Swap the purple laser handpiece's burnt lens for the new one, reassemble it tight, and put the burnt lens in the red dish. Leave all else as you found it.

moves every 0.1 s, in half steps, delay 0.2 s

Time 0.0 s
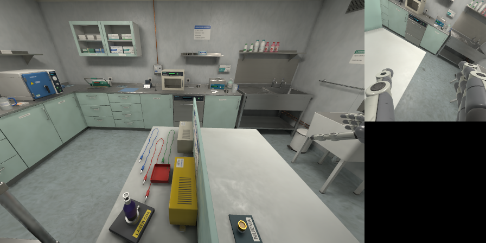C528 R679575379494545589591466523152t500408676i530590678m500590678r470590678e706520224

hold
Ri500503499r500503499
Ri500513494r500513494
Ri500520490r500520490
Ri500528483r500528483
Ri500522485r500522485
Ri500512491r500512491
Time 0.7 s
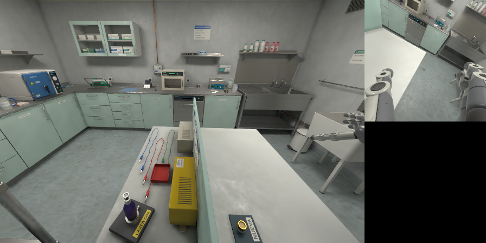C528 R679575379494545589591466523152t500408676i530606671m500590678r470606671e706520224

Ri500506495r500506495
Ri500503497r500503497
Rt500501500m500499500
R490504498498498501500t500509500m500491500
R472510494496496502500t500512500m500488500
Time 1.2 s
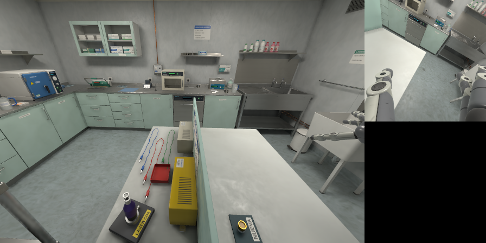C528 R679575379494545589591466523152t500407676i530623659m500590678r470623659e706520224

R452522489495492503500t500511499m500489499
R430536482496490505500t500509499m500490499
R417544475494490505500t500507500m500489500
R410548470491488505500t500507500m500488500
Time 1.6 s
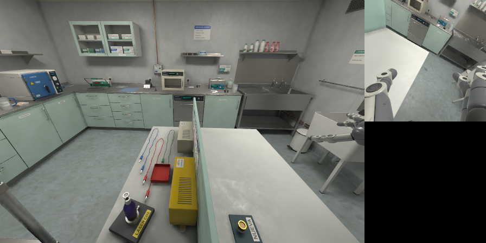C528 R673577378491547588591467527136t500418676i530621660m500578678r470621660e706518226

R411548467489488506500t500507500m500488500
R413546467489486506500t500507500m500488500
R412546465488486504500t500508500m500488500
R411546463488486504500t500508499m500488500
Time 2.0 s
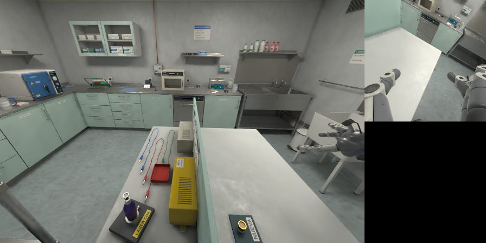C528 R654588371483552584589472535114t500427676i530621660m500564678r470621660e702521227

R412544460488486504500t500509499m500488500
R413544458488484504500t500509500m500488500
R414542457490484503500t500509500m500488500
R414540457490484503500t500510500m500488500
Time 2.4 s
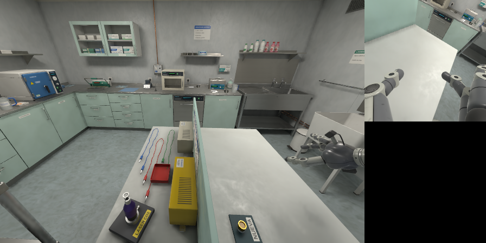C528 R634598363473557577586478546091t500436676i530621660m500550678r470621660e698521230

R423536461490484503500t500510500m500488500
R438528467492486502500t500510500m500495500
R459518478494492501500t500512500m500495500
R480508488496496500500t500512500
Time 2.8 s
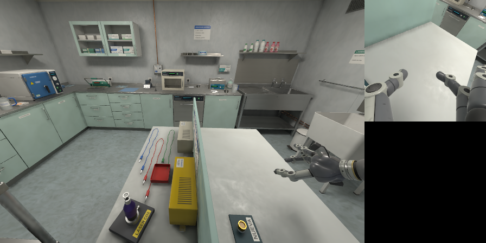C528 R616608354464562570581483557066t500446676i530621660m500536678r470621660e693520235

R493502495t500512500
Rt500508500
Rt500507499i500502498m500488497r500502498
Rt500504500i500504497m500501500r500504497
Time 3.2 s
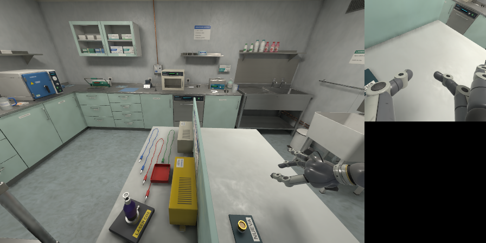C528 R610610350461564567578485560051t500457676i530621660m500531678r470621660e691519237

Rt500507499i500503497m500493498r500503497
Rt500503500i500504496m500506501r500504496
Ri500502498m500504501r500502498
hold
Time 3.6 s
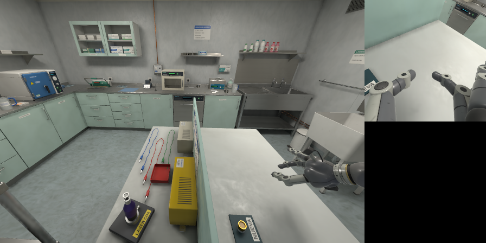C528 R610610351461564566578485560038t500465676i530623659m500527677r470623659e692518238

hold
R486508491498496501500
R464518478496492502500
R444528466496488500500
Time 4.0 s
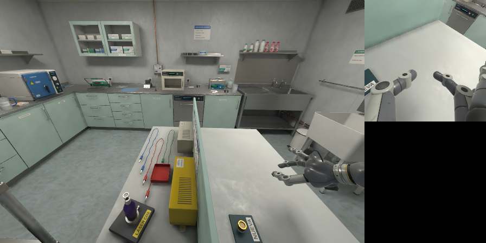C528 R610610351461564566578485560040t500467675i530625657m500530678r470625657e692518238

R432534456494484501500
R425534451492484502500
R424534449491484500500
R425536447493484499500
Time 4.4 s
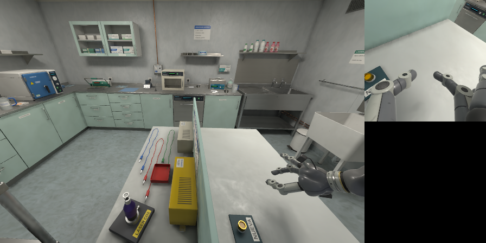C528 R598616343455566561573488567040t500467675i530625657m500531678r470625657e688518242

R425534447493482499500
R426534444491482500500
R426532444491484500500
R428532443493486499500
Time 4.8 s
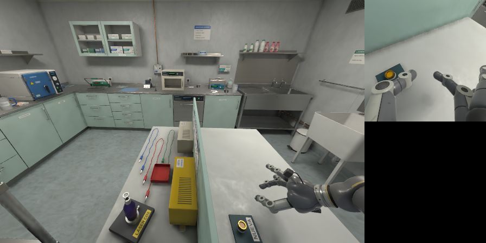C528 R582624332449569551564491576040t500467676i530625657m500531678r470625657e682522246

R432532443495486498500
R446528453496490500500
R466522468496492500500e487514514
R481514481e490500516
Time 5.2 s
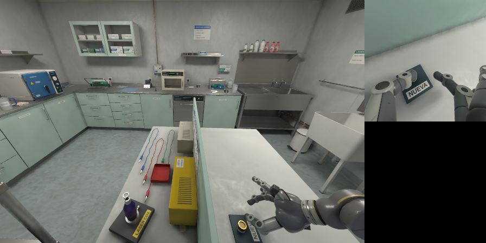C528 R566632319445572542556494583040t500467676i530625657m500531678r470625657e677530248

R491506491e496496509
Re497498504
R501502497500498500500
hold
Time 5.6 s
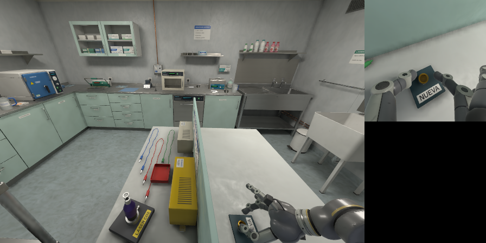C528 R560635314444573539553496585040t500467676i530625657m500531678r470625657e675533249

hold
hold
R501502502
R500516500
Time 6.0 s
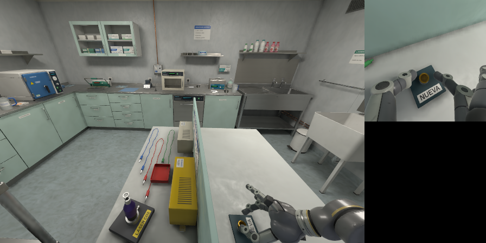C528 R560635314443573538552496585040t500467676i530625657m500531678r470625657e675532250

R500530500498500501500t500503500m500497500
R499538498t500502500i500499501m500496499r500499501
R500536500t500502500i500500501m500497500r500500501
R500524500500500500500t500504500m500496500
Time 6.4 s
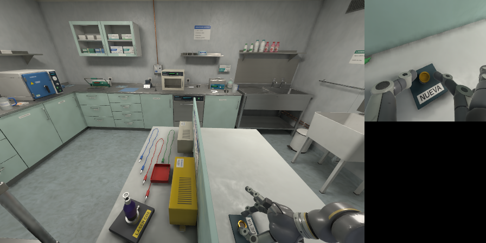C528 R560640314443573538552497585038t500468675i530625657m500529678r470625657e674534251

R500510500m500496500
Rt500504500m500496500
R502500499t500504500i500501499m500496500r500501499
Rt500504500
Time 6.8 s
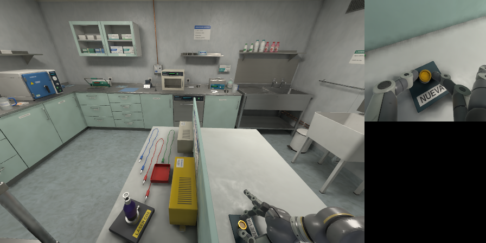C528 R560644314443573538552497585030t500472675i530624658m500525678r470624658e672537251

Rt500501500i500501499r500501499
R500498500t500504499i500499501m500492498r500499501
R501482502t500507497i500494505m500486495r500494505
R506464499t500508497i500491507m500486495r500491507
R524446499t500510497i500491507m500486495r500491507
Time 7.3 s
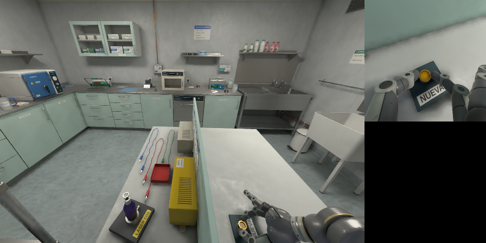C528 R560644314443573538552497585026t500473676i530622659m500523678r470622659e672537251

R540434499499498498500i500492506r500492506
R557424502i500492505r500492505
R566418502499498498500i500492505r500492505
R570416500499496498500i500493505r500493505
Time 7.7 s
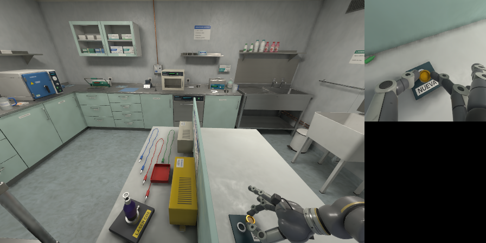C528 R567631313443573537551497586024t500474675i530612667m500522677r470612667e677526251

R573416502501494497500i500492504r500492504
R574416504501494497500i500495503r500495503
R573416505499492498500i500499500r500499500
R573416507500490500500i500498501r500498501
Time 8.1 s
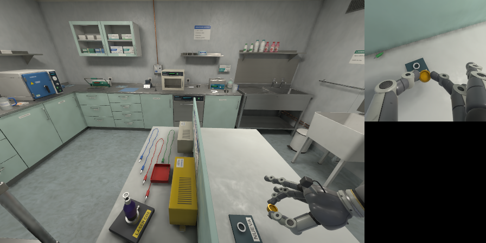C528 R582613313442574535548496588024t500474675i530602674m500522677r470602674e690504254

R574416511500488500500
R573422510500486500500
R568432510503488501500
R552454509502492499500
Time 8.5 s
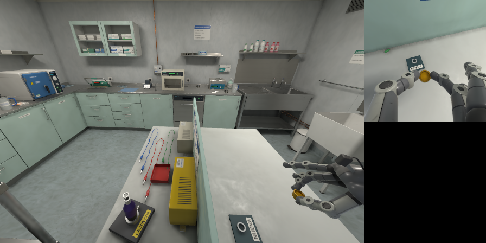C528 R599594314439573529540497591024t500474675i530600674m500522677r470600674e710484263

R532476506500494500500i500498501r500498501
R514490506
R507496505
hold
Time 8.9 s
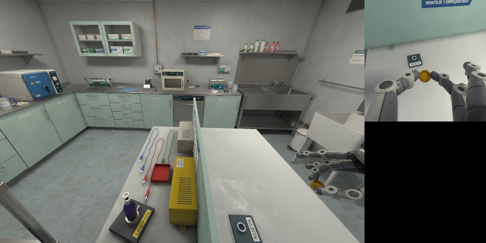C528 R609586316436573526534497594024t500474675i530599675m500522677r470599675e725475271

R499498498
hold
hold
hold
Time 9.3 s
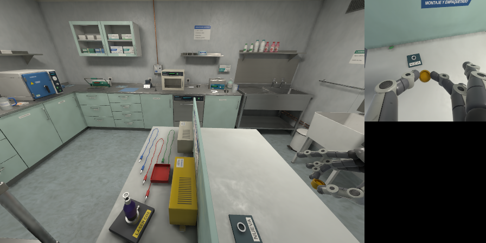C528 R609585316437573526534497594024t500474675i530598675m500522677r470598675e726474271

hold
B500500497
B500500491
B500500483
B500500477
R502500503 B500500470
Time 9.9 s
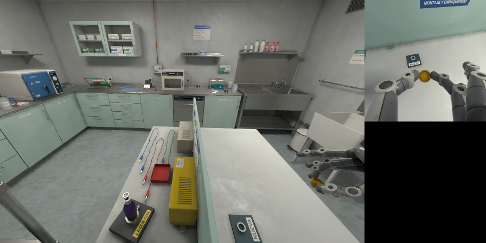C528 R609585318437573527536497593024t500474675i530598675m500522677r470598675e726474271

B500500464
B500500459
B500500454
R498500501 B500500448
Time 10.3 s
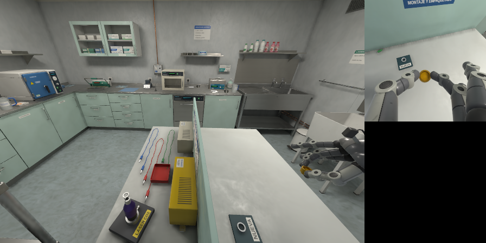C528 R612585332440573532544497590024t500474675i530598675m500522677r470598675e724474275

B500500442
B500500437
R501500501 B500500434
B500500430
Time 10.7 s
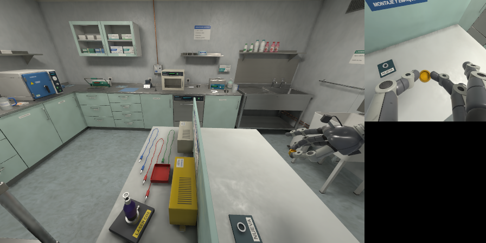C528 R618585353444573540555497583024t500474675i530598675m500522677r470598675e721474283

B500500427
R502498501 B500500424
B500500421
B500500419
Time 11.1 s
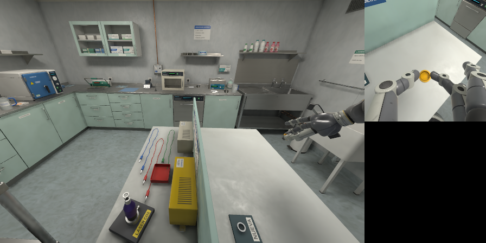C528 R633585383454573551571497570024t500474675i530598675m500522677r470598675e719474294

B500500418
B500500417
B500500416
B500500416
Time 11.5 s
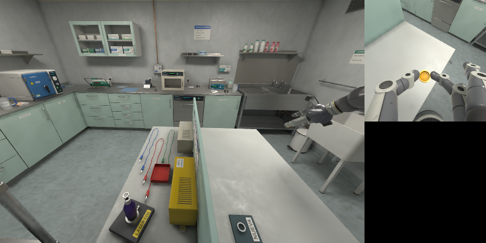C528 R662585417469573561588497548024t500474675i530598675m500522677r470598675e720474306

B500500417
B500500419
B500500420
B500500423
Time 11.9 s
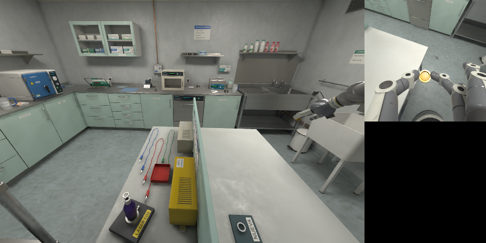C528 R696585440486573567597497524024t500474675i530598675m500522677r470598675e724474318

B500500426
B500500429
B500500432
B500500437
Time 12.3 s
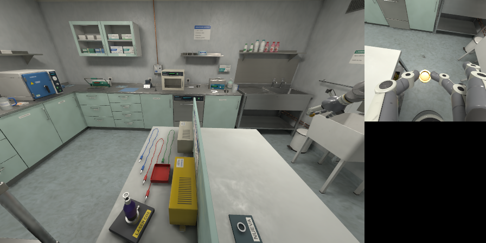C528 R728585452500573568600497503024t500474675i530598675m500522677r470598675e730474328

B500500442
B500500446
R498500501 B500500452
B500500457
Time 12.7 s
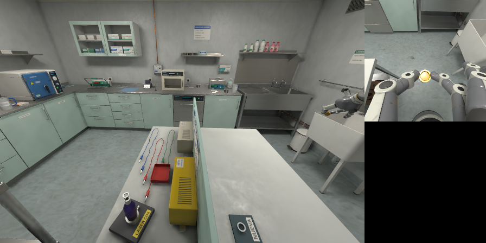C528 R760585457514573567598497483024t500474675i530598675m500522677r470598675e737474335

B500500463
R499500498 B500500469
B500500476
B500500483
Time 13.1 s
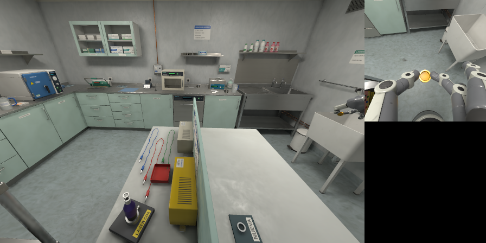C528 R786585457525573564595497467024t500474675i530598675m500522677r470598675e743474339

R498500501 B500500489
hold
B503500499
B508500500
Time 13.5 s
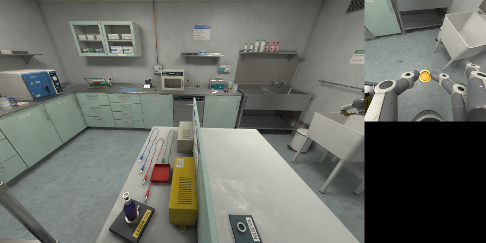C528 R795585455528573562592497462024t500474675i530598675m500522677r470598675e745474340

B515500499
R499502503 B521500498
B527500497
B533500497
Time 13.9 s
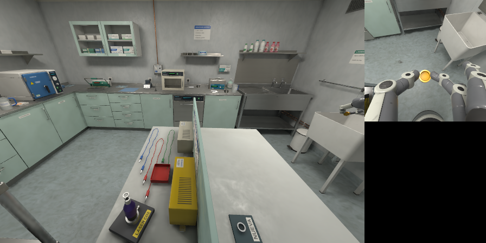C528 R795585458528573562592497462024t500474675i530598675m500522677r470598675e745474344

B538500496
B543500496
B549500495
B553500494
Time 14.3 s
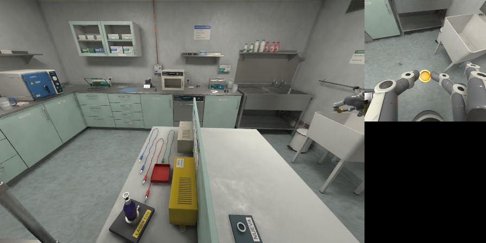C528 R797585472529573562592497461024t500474675i530598675m500522677r470598675e746474358

B557500494
B561500494
B564499493
R501500502 B567499493
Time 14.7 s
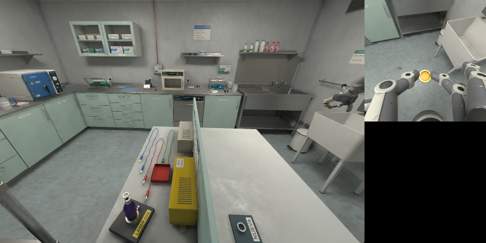C528 R802585495530573562591497459024t500474675i530598675m500522677r470598675e749474381

B569500495
B570500495
B571499492
B572499492
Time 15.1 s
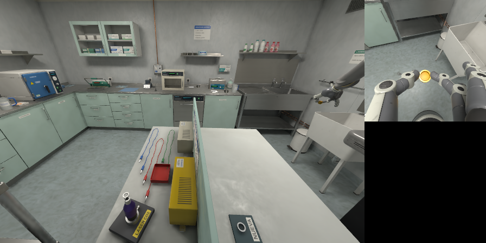C528 R808585524531573561591497458024t500474675i530598675m500522677r470598675e753474411

B572500494
B572500494
B571499493
B569499493
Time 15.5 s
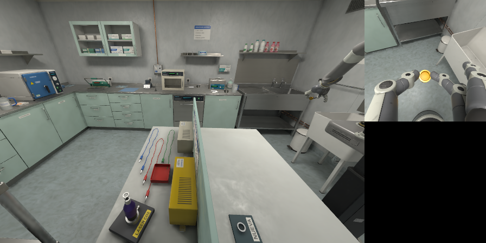C528 R815585550532573560590497456024t500474675i530598675m500522677r470598675e758474443

B566500495
B563500495
B560499493
B556499493
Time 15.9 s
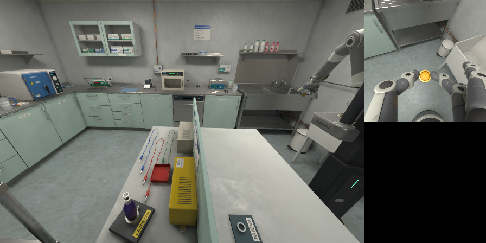C528 R823585584534573559589497454024t500474675i530598675m500522677r470598675e763474473

B552500497
B548500498
B543500496
B538500495
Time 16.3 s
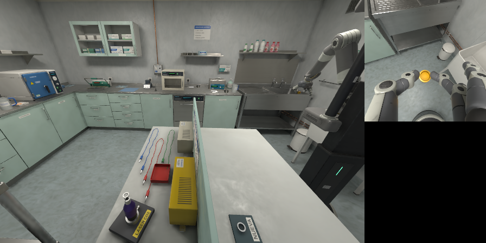C528 R830585608535573559588497452024t500474675i530598675m500522677r470598675e768474499

B532500496
B526500497
B520500498
B514500499
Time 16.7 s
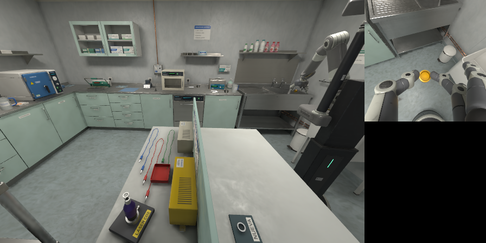C528 R835585625535573558587497451024t500474675i530598675m500522677r470598675e772474516

B507500499
B503500501
B504500505
B510500511
